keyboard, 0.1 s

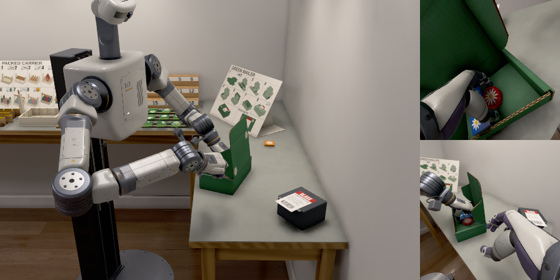R -6 650 1200, -11 82 56, 91 -14 39, 43, tips 15 18 124, 24 76 125, 7 76 125, -10 40 67, -22 39 59. L 56 777 1401, 0 100 0, -90 0 44, 63, tips 15 -8 124, 24 -85 126, 6 -89 125, -10 -40 64, -22 -39 58. Base. Camera 1594, 0 40 91, 100 0 0

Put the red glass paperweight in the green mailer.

L> r5 x1 ring 0 0 1
